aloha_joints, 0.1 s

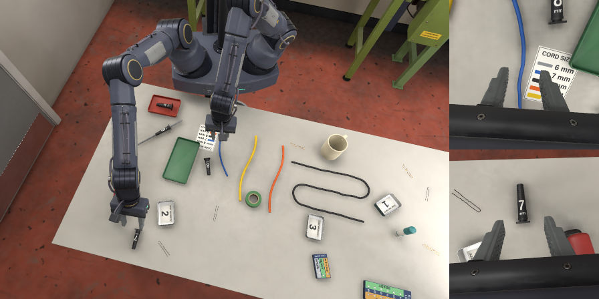R joints 18 60 9 52 -37 42 17, 716 -383 87, 41 -11 -91, -26 -97 0, 50. L joints -62 59 -35 100 19 39 12, 406 -55 86, 5 -1 -100, -17 -99 0, 39. Torso joints 587. Base. Camera 938 -141 1117, -42 9 -90, 10 99 5
[-1.078, 1.022, -0.612, 1.744, 0.340, 0.684, 0.215, 0.35, 0.316, 1.043, 0.151, 0.908, -0.652, 0.735, 0.301, 0.45, 0.587, 0.000, 0.000, 0.000]

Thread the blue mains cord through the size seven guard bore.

[-1.034, 1.067, -0.551, 1.783, 0.348, 0.581, 0.155, 0.24, 0.326, 1.132, 0.152, 0.829, -0.649, 0.718, 0.274, 0.32, 0.587, 0.000, 0.000, 0.000]
